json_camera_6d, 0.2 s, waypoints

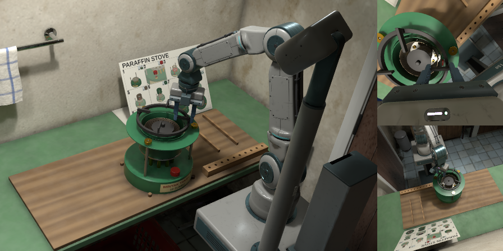R -16 -27 1714, -12 81 57, 98 18 -5, 46. Base. Camera 1253, 12 -81 -58
{"arm": {"position": [-0.016, -0.027, 1.714], "rotation": [0.143, -0.559, 0.817, 0.982, 0.180, -0.049], "gripper": 0.046}, "base": [0.000, 0.000, 0.000]}

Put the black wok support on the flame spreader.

{"arm": {"position": [-0.013, -0.017, 1.721], "rotation": [0.138, -0.566, 0.813, 0.983, 0.180, -0.042], "gripper": 0.030}, "base": [0.000, 0.000, -0.001]}
